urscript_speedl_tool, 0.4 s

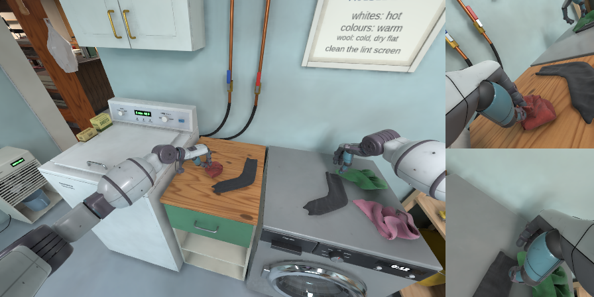R 578 587 630, -1 100 -1, 22 1 97, 47, tips 21 24 153, 30 91 154, 5 92 154. L -79 609 674, 32 91 28, -70 43 -58, 0, tips 20 -45 153, 29 -64 155, 6 -64 155. Base. Head 9 37. Camera 1520, 0 61 80, 100 0 0

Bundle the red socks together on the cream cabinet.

speedl(in_tool([0.000, 0.000, 0.000, 0.00, 0.00, 0.00]), a=5) # right
rq_move(155) # right
set_thumb([0.000, 0.000, 0.000]) # right
set_index([0.000, 0.000, 0.000]) # right
set_middle([0.000, 0.000, 0.000]) # right
speedl(in_tool([0.042, 0.008, -0.008, 0.07, -0.12, -0.26]), a=5) # left
rq_move(255) # left
set_thumb([0.000, 0.000, 0.000]) # left
set_index([0.000, 0.000, 0.000]) # left
set_middle([0.000, 0.000, 0.000]) # left
set_base([0.000, 0.000, 0.000])
set_head([0.00, 0.00])
